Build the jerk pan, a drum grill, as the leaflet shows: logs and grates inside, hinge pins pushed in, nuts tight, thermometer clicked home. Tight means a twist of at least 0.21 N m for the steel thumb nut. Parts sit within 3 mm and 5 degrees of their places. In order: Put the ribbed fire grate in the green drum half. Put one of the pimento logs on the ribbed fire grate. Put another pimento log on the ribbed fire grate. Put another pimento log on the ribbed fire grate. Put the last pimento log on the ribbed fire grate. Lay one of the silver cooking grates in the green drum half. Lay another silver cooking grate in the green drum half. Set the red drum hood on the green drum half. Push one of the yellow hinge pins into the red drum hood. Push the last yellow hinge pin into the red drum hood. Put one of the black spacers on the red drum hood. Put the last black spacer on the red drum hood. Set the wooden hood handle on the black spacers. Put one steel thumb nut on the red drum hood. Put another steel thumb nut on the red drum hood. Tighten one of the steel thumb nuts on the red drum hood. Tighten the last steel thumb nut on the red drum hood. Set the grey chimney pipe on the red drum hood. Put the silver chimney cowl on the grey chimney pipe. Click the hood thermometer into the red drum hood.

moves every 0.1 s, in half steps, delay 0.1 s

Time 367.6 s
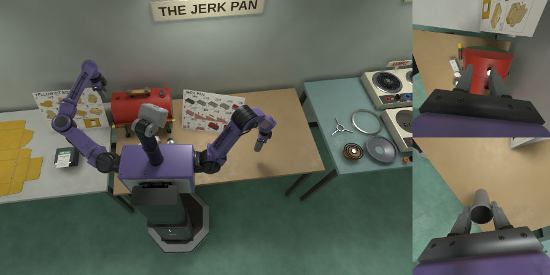C561 R582845431500600500519500598046e540725396 L341806491500600500488500599038e323766409

L438504451500450500500e467516452
L438506449500450500500
L441506448500450500500
L442506446498450499500
L443506445498450499500
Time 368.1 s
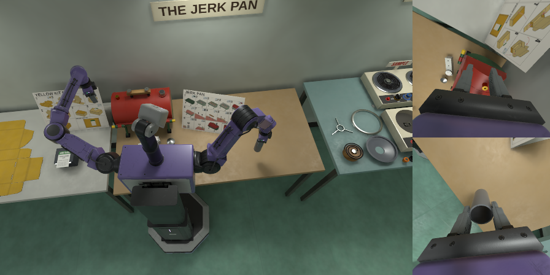C561 R582845431500600500519500598046e540725396 L328807481500600501454499589038e316769398

L445506443498450499500
L446506442500450500500
L450506443499452502500
L451506446499454502500
L461504456498464499500
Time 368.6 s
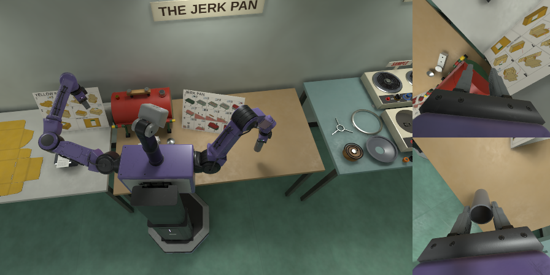C561 R582845431500600500519500598046e540725396 L317808470500600501427500568038e311773388

L470502467498472499500
hold
hold
hold
hold
